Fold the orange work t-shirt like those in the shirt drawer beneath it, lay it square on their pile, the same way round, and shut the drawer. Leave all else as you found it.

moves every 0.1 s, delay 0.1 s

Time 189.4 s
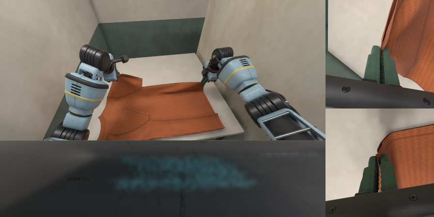C554 R568617393490597523515524404006e592572305 L442590375494578562515562423003e418596287 E500554

R502498489 L505495471505500500500
R501499488 L506498471504500500500e498514482
R502500488 L505500471504500501500e499515480
R502500489 L505501471505500501500e497514479
R503500490 L505501472505499501500
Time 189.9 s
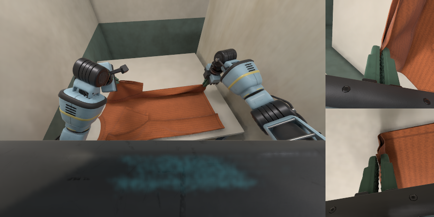C554 R569617387490597523515524404006e598576301 L445589359493572569513569429003e416604276 E500554

R501501493 L503502483
L501500495
hold
R500500501499500500500
L500500500
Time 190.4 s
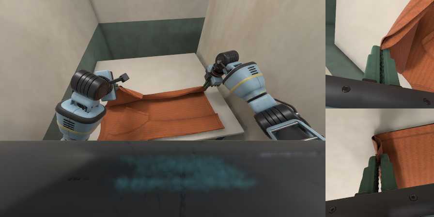C554 R570617384490597523515524404006e600577299 L446589353492570571513572432003e416606273 E500554

hold
hold
hold
hold
hold
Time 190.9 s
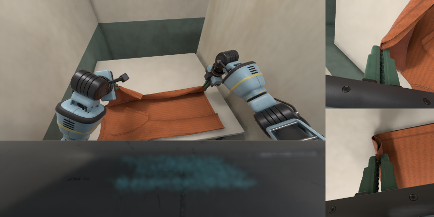C554 R570617384490597522515524404006e599577300 L446589353492570571514572432003e416606273 E500554

hold
R501500501 L501500501
R503500501 L503500504500501500500 B498500502
R505500502500501500500 L504500506 B496500505
R507500502 L505500507500501500500 B495500507
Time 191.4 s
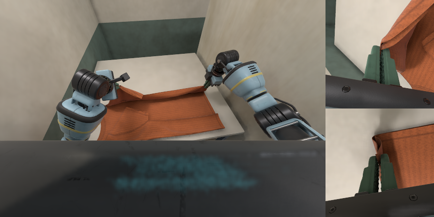C554 R571617385490597522515523404006e599576299 L447589355493570571513572431003e416605274 E500554

R509500502501502500500 L507500509500502500500 B493500508
R511500503500502500500 L509500512500503500500 B491500509
R513500504500502500500 L511499514501503500500 B490500511
R514499504500503500500 L513499515501503500500 B489500513
R516500504500503500500 L514500517500503500500 B488500515
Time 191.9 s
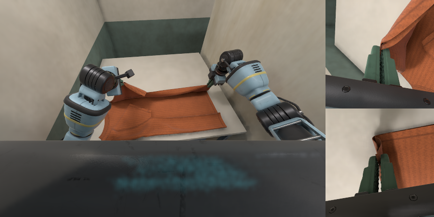C554 R577617387491597523511524403006e601575300 L452589362496569572510572431003e419603279 E500554

R517500505500503500500 L515500518500503500500 B487499516
R519500505500503500500 L516500519500503500500 B486499517
R520500505500504500500 L517499520501503500500 B485500518
R521499505501504500500 L518499521501504500500 B485500518
R520499504501504500500e501497501 L519500521500504500500 B484500519
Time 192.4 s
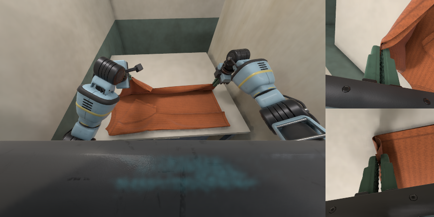C554 R588617390492597523505524403006e603572301 L461589373500570572505572431003e425600286 E500554

R522500505500504500500e500496502 L520499522500504499500 B484500519
R522501504500504500500e501494503 L521499521501504499500 B484499520
R522500504500504499500e502494502 L520501520500504500500 B484499520
R522499504500504499500 L521498520501504500500 B483500519
R521500503500504500500 L521500520500504500500 B484500518
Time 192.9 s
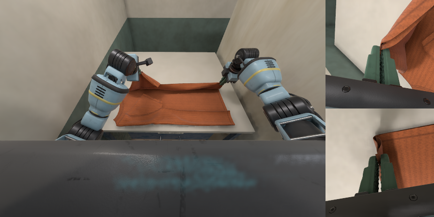C554 R599617392495597524497523403006e603569302 L472589385506570572501572430003e433594293 E500554

R520499502501503500500 L520500518500504500500 B485500518
R520500502500503500500 L519499518501504500500 B485500518
R519501502500503500500 L518500517501503500500 B486499517
R517499502500503500500 L517499515500503500500 B487499515
R516500502500503499500 L517499513500503500500 B488500514
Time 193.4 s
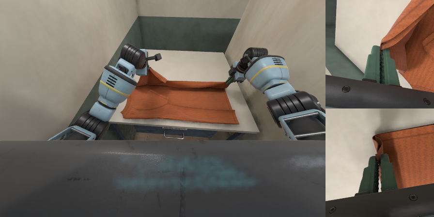C554 R610617393495597524492524403006e604565303 L482589394510570571496572430003e440588299 E500554

R514500502500503499500 L515500512500503500500 B489500513
R512500501500502500500 L512501510 B491500511
R511500501500502500500 L511500509501502500500 B492500509
R508501500500502500500 L509500507 B494500508
R506500500 L506500505500501500500 B495500506
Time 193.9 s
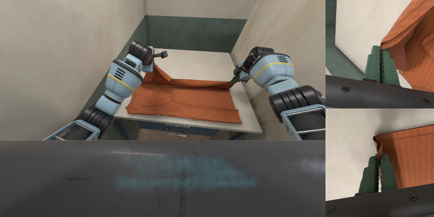C554 R616617394497597524487524404006e603561305 L489589400513569571493572431003e444584302 E500554

R504499501 L504499504 B497500504
R502500501 L502500502
hold
hold
hold
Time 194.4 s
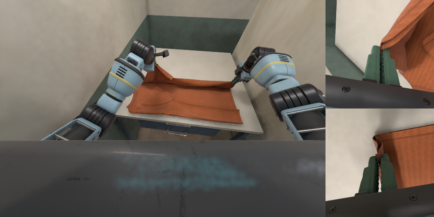C554 R617617394497597524487524404006e603560305 L490589401513569571493572431003e445582302 E500554

hold
hold
hold
R500502495 L495504487497500500500
R499503489 L490508473495500501500
R498504486499501499500 L488510468494500501500
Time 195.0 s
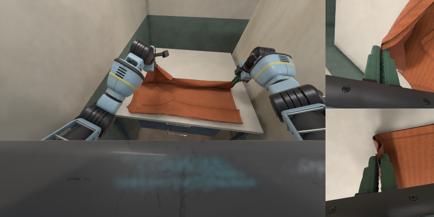C554 R617617393497597524487524404006e606564302 L488590397513571569493570429003e443586300 E500554

R498503486 L489509468493500501500
R498505487499500500500 L491513470493501501500
R499506489 L492517473493500501500
R499507490 L493518474493500501500
R499507489499500500500 L494517474493500501500
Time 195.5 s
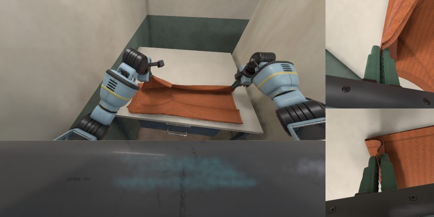C554 R616620386498597523487523403006e612570295 L484597380512579560491561421003e437594294 E500554

R499507490 L497519476493500501500
R499507492499500501500 L500521479493500501500
R500509493 L500522481493500501500
R499508494 L501521482493500501500
R499508494499500500500 L502521485494500501500
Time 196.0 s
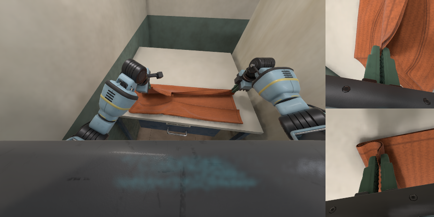C554 R616624381497598522487521403006e615574291 L483608368511586549490550414003e436599288 E500554

R500508495 L503522488495501501500
R500508496 L504522489496501501500
R500507497 L504520490496500500500
R500505498 L502512494
L501504498499500500500
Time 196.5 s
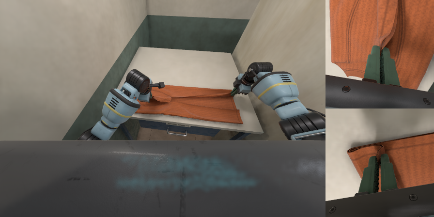C554 R616628379497598521487520403006e616575290 L484619362510590542489543410003e436603284 E500554

R500500500
L500500500
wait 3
R500499501
hold
hold
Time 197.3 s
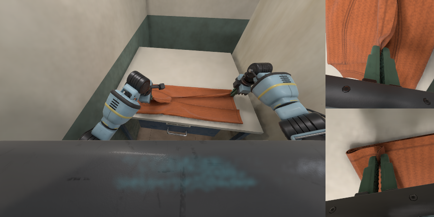C554 R616628379497598521487520403006e615575290 L484619362510590542489543410003e436603284 E500554

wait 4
R501503501501500500500 L502508502498500500500
R501505501502500499500 L504517503496500501500
R500507501503500499500 L504521502e508503497
R500506500503500500500 L503519500
R501504500502500500500 L502512499
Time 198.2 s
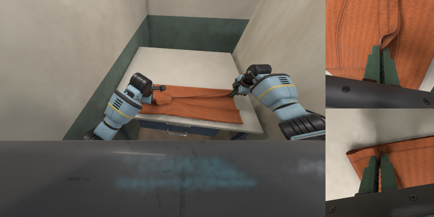C554 R616630379498597524487523404006e616577288 L486626363510592538489539409003e439604283 E500554

R500501500 L500503500500500500500
hold
hold
R500500500
R500500499500500500516 L500500499500500500519
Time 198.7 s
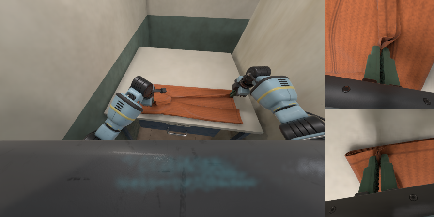C554 R616631379498597525487525404006e616577288 L486628363510592538489539409003e439604283 E500554

R499499496 L499500495
R499499492500500500516 L499499491500500500521
R499499489499500500500 L499498489499500500500
R499498489498500500500 L499498488498500501523
R499498489498500501500 L498498488498500501500
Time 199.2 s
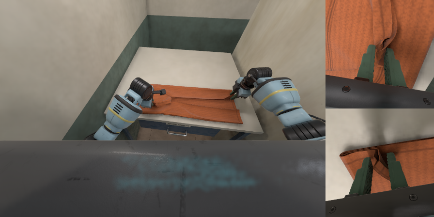C554 R616630375499597524487523404024e619578285 L485628358509592537489538408027e438605281 E500554

R498498490498500501504 L498497489498500501500
R498498489498500500500 L499497488497500501500
R498497490498500500504e503503495 L500496489498500502506
R498489494498500501500e502500498 L502489497500499502500
R498480499499500502504e502495501 L504481506501499503504
